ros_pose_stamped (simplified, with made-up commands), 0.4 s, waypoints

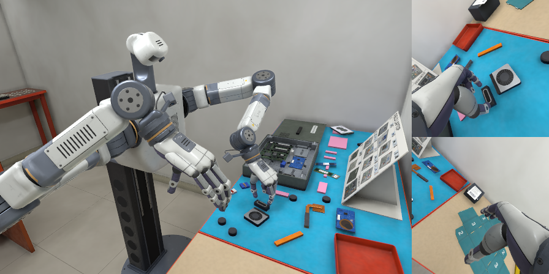R 460 -340 304, 0 0 -100, 99 17 0, 96, tips 15 -12 123, 21 106 124, 4 106 125, -13 107 122, -28 104 102. L 487 32 41, -1 0 -100, -95 30 1, 26, tips 15 -18 124, 15 -76 126, 7 -43 74, -10 -40 66, -21 -39 59. Base. Camera 701 -709 628, -46 79 -41, 87 48 -5
right_pose: {position: {x: 0.4599, y: -0.3402, z: 0.3042}, orientation: {x: -0.644, y: -0.765, z: 0.001, w: 0.001}}
right_gripper: {position: 0.0960}
right_thumb: {thumb_x: 0.0149, thumb_y: -0.0120, thumb_z: 0.1231}
right_index: {index_x: 0.0211, index_y: 0.1057, index_z: 0.1242}
right_middle: {middle_x: 0.0039, middle_y: 0.1063, middle_z: 0.1253}
right_ring: {ring_x: -0.0125, ring_y: 0.1067, ring_z: 0.1216}
right_little: {little_x: -0.0282, little_y: 0.1044, little_z: 0.1022}
left_pose: {position: {x: 0.4874, y: 0.0316, z: 0.0409}, orientation: {x: 0.593, y: -0.805, z: -0.004, w: 0.002}}
left_gripper: {position: 0.0265}
left_thumb: {thumb_x: 0.0150, thumb_y: -0.0181, thumb_z: 0.1242}
left_index: {index_x: 0.0147, index_y: -0.0757, index_z: 0.1256}
left_middle: {middle_x: 0.0067, middle_y: -0.0435, middle_z: 0.0745}
left_ring: {ring_x: -0.0095, ring_y: -0.0400, ring_z: 0.0658}
left_little: {little_x: -0.0214, little_y: -0.0392, little_z: 0.0592}
base: {forward: 0.0000, left: 0.0000, turn_left: 0.000}

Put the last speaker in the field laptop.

right_pose: {position: {x: 0.4595, y: -0.3398, z: 0.3042}, orientation: {x: -0.644, y: -0.765, z: 0.000, w: 0.001}}
left_pose: {position: {x: 0.4872, y: 0.0296, z: 0.0256}, orientation: {x: 0.593, y: -0.805, z: -0.002, w: 0.001}}
left_gripper: {position: 0.0267}
left_thumb: {thumb_x: 0.0148, thumb_y: -0.0177, thumb_z: 0.1243}
left_index: {index_x: 0.0147, index_y: -0.0762, index_z: 0.1257}
left_middle: {middle_x: 0.0067, middle_y: -0.0435, middle_z: 0.0746}
left_ring: {ring_x: -0.0096, ring_y: -0.0401, ring_z: 0.0657}
left_little: {little_x: -0.0213, little_y: -0.0393, little_z: 0.0592}
